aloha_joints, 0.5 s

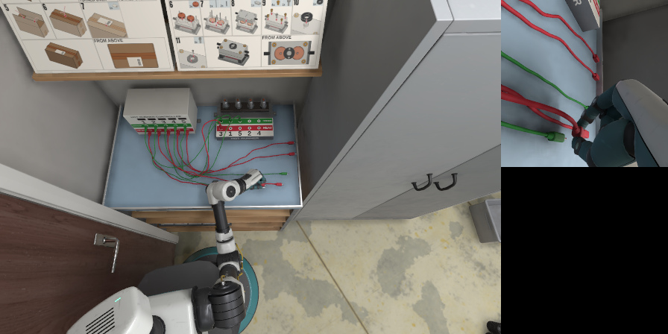R joints 16 0 105 -49 -92 10, 430 -375 938, -25 -52 -82, 82 -57 11, 0, tips 15 37 122, 18 60 125, 7 45 63, -10 43 56, -22 42 51. Torso joints 354. Base. Camera 99 -282 2094, 34 -5 -94, -19 -98 -1
[0.283, 0.000, 1.834, -0.864, -1.603, 0.177, 0.00, 0.015, 0.037, 0.122, 0.018, 0.060, 0.125, 0.007, 0.045, 0.063, -0.010, 0.043, 0.056, -0.022, 0.042, 0.051, 0.354, 0.000, 0.000, 0.000]

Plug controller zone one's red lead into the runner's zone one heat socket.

[0.547, 0.005, 1.641, -0.657, -1.535, 0.542, 0.00, 0.017, 0.052, 0.117, 0.018, 0.043, 0.118, 0.007, 0.046, 0.062, -0.010, 0.044, 0.055, -0.022, 0.042, 0.051, 0.354, 0.000, 0.000, 0.000]
